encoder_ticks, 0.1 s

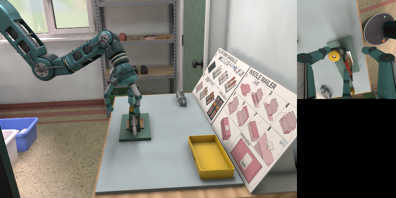R joints 7 27 92 -23 -85 -148, 558 -107 1043, -1 0 -100, -72 70 0, 92, tips 0 -56 152, 46 27 152, -47 27 152. Torso joints 835. Base. Camera 650 -986 1413, -1 93 -37, 100 -1 -4
2133,2351,3092,1786,1080,360,92,0,-56,152,46,27,152,-47,27,152,835,0,0,2048

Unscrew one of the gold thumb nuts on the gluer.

2133,2359,3081,1787,1086,362,92,0,-55,152,46,27,153,-47,27,153,835,0,0,2048
